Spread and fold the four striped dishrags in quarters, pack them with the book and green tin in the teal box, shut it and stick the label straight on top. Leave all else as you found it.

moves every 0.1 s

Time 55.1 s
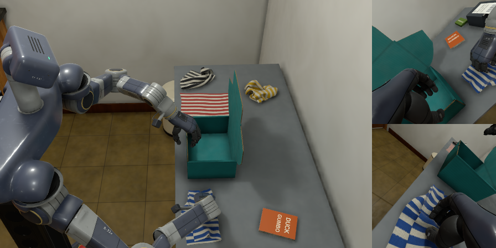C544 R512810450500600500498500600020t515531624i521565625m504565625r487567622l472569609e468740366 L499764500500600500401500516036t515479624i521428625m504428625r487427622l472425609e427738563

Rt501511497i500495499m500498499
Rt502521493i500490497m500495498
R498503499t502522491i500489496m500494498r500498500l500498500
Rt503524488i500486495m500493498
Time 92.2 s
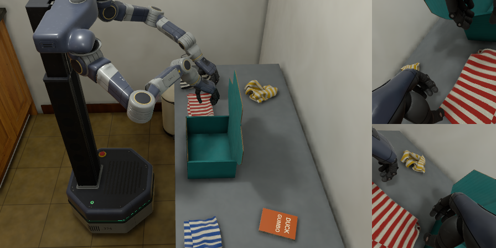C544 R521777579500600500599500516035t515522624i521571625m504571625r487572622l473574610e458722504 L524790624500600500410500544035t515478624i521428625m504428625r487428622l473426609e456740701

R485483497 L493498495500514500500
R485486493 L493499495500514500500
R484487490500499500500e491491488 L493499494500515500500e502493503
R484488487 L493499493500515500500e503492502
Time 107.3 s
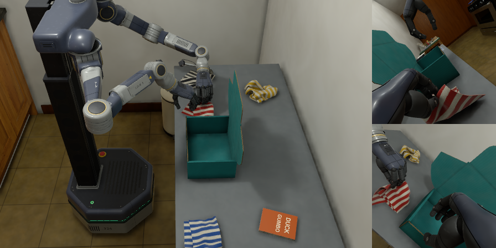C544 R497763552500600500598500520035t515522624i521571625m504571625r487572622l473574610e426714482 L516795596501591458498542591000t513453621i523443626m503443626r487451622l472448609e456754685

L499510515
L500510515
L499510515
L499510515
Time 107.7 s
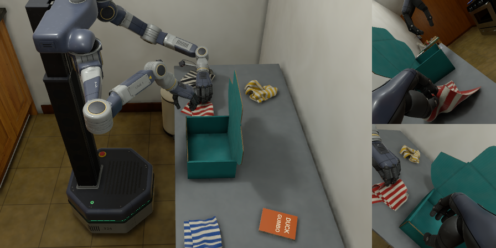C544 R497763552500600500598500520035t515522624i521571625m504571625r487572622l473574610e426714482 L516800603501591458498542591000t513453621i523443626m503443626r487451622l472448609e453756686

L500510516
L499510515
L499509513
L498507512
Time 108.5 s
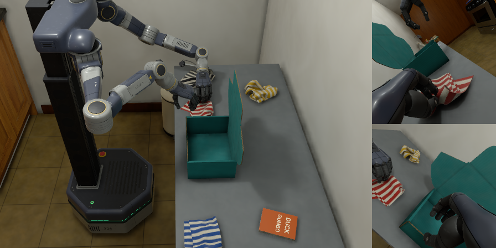C544 R497763552500600500598500520035t515522624i521571625m504571625r487572622l473574610e426714482 L516807612501591458498542591000t513453621i523443626m503443626r487451622l472448609e450758688

L499501503
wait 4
L499499500
hold
hold
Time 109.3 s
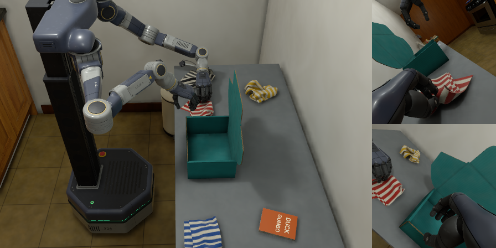C544 R497763552500600500598500520035t515522624i521571625m504571625r487572622l473574610e426714482 L516807613501591458498542591000t513453621i523443626m503443626r487451622l472448609e450758688

L499497500e503496503
L499494500501500500500e503495504
L499492500502500500500
L499490500502500500500
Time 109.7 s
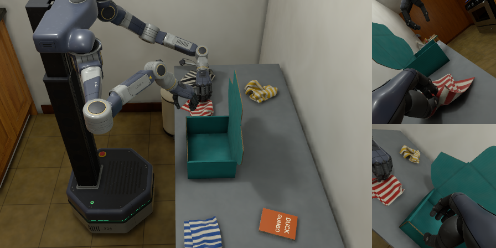C544 R497763552500600500598500520035t515522624i521571625m504571625r487572622l473574610e426714482 L516804613501592460498540592000t513453621i523443626m503443626r487451622l472448609e450757689

L499489501503500500500
L499487501504500500500
L500484501504500500500
L500483502505500500500
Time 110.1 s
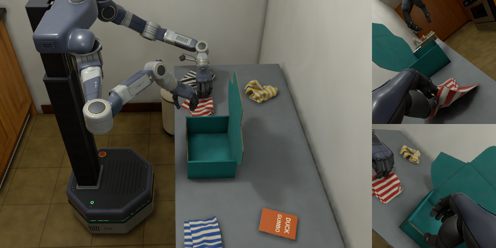C544 R497763552500600500598500520035t515522624i521571625m504571625r487572622l473574610e426714482 L516799613500594465498535594000t513453621i523443626m503443626r487451622l472448609e452754691

L500481502506500500500
L500480503507500500500
L500479504507500500500e510481508
L500478506508500500500
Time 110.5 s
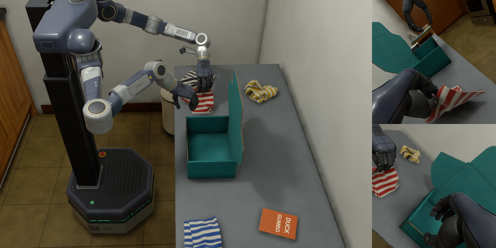C544 R497763552500600500598500520035t515522624i521571625m504571625r487572622l473574610e426714482 L517790615501597476498524597000t513453621i523443626m503443626r487451622l472448609e455748695

L500478508509500500500
L500479509509500501500
L500480509509500501500
L500481510509500500500
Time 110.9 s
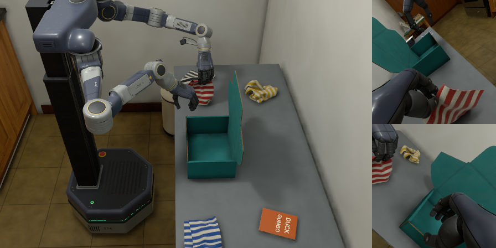C544 R497763552500600500598500520035t515522624i521571625m504571625r487572622l473574610e426714482 L518781619500600490498510599000t513453621i523443626m503443626r487451622l472448609e459739698

L500480514510500500500
L500481517512500500500e510474505
L500485514511501500500l500501500
L501492510509500501500
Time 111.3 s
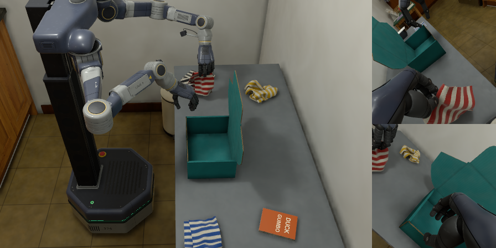C544 R497763552500600500598500520035t515522624i521571625m504571625r487572622l473574610e426714482 L518774626500600506498494600000t513453621i523443626m503443626r487451622l472448609e463729700

L501506503507500501500m502513494
L501518497506500500500
L501521494
L500518491501500500500
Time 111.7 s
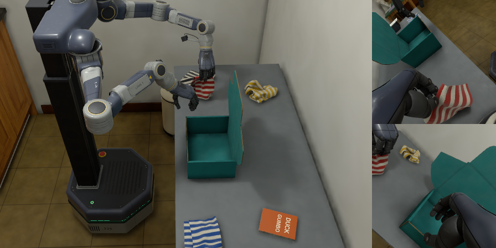C544 R498763552500600500598500520035t515522624i521571625m504571625r487572622l473574610e426714482 L519781625499599514498486599000t514453621i523443626m504443626r487451622l472449609e465729696

L500515487
L500514483e506503487
L500513482e507502486
L500511481e506503485
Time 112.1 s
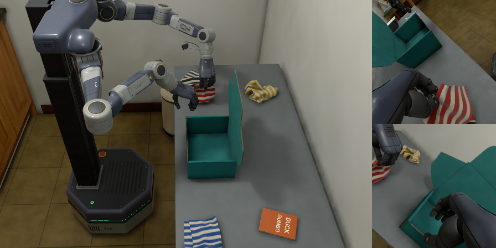C544 R497763552500600500598500520035t515522624i521571625m504571625r487572622l473574610e426714482 L519788617499599514498486599000t514453621i523443626m504443626r487451622l472449609e467731691

L501511481
L500511482
L500511482
L500510482
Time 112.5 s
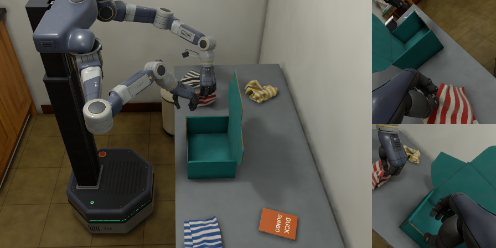C544 R497763552500600500598500520035t515522624i521571625m504571625r487572622l473574610e426714482 L520793609499599514498486599000t514453621i523443626m504443626r487451622l472449609e469733684

L500509481
L500510481
L499511482
L499511482
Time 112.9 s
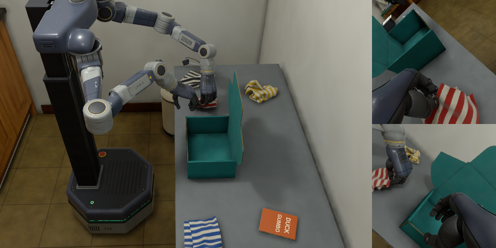C544 R497763552500600500598500520035t515522624i521571625m504571625r487572622l473574610e426714482 L520798600499599514498486599000t514453621i523443626m504443626r487451622l472449609e471735677

R499499501 L499510483e504501483
L500510484e504500483
L500509485
L499509487
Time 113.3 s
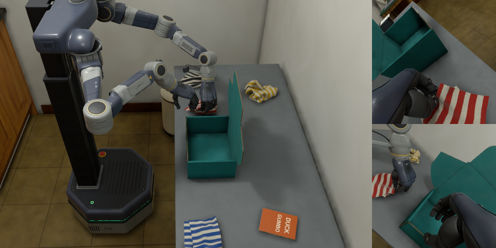C544 R498763552500600500598500520035t515522624i521571625m504571625r487572622l473574610e426714482 L520803593499599514498486599000t514453621i523443626m504443626r487451622l472449609e472736669

L499507489
L499506490
L499505491
L499504492
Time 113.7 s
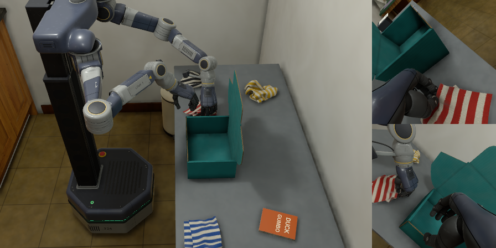C544 R497763552500600500598500520035t515522624i521571625m504571625r487572622l473574610e426714482 L520805588499599514498486599000t514453621i523443626m504443626r487451622l472449609e473737664

L499502494
L499501497
L499501499
L499500500
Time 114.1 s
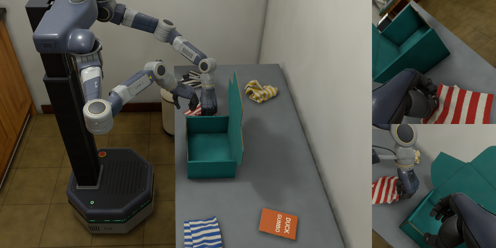C544 R497763552500600500598500520035t515522624i521571625m504571625r487572622l473574610e426714482 L520806586499599514498486599000t514453621i523443626m504443626r487451622l472449609e473737662

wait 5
L499499502
hold
hold
hold
L499499500t506474485i497521490m501512494r500499500l500499500
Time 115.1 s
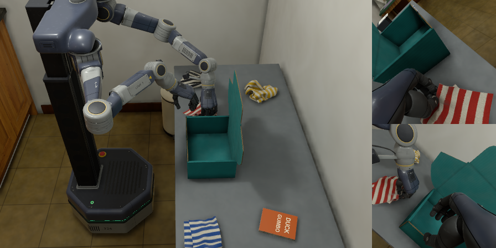C544 R497763552500600500598500520035t515522624i521571625m504571625r487572622l473574610e426714482 L521806587499599514498486599000t514453621i523443626m504443626r487451622l472449609e473737662

L499498499t504489494i497512495m501506496r500495500l500495500
L499498498t502509502i499499499m500497499r500492500l500491500
Lt503513503i500498499r500492500
L499498499t503522504i500491500m501491500r500492499l501488500
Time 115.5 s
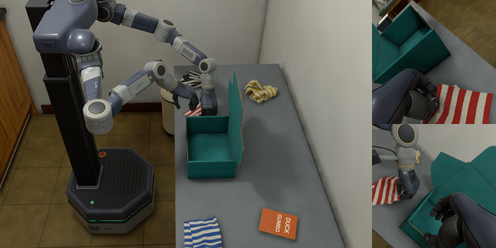C544 R497763552500600500598500520035t515522624i521571625m504571625r487572622l473574610e426714482 L521806586499599514498486599003t514459622i521442625m504441625r487444622l472441609e473737661

L499498499t501512502i500495500m500496500r500494500l501494500
L499498498t500512500i500490500m500491500r500490500l500491500
Lt500505500i500494500r500490501l500493500
Lr500493500
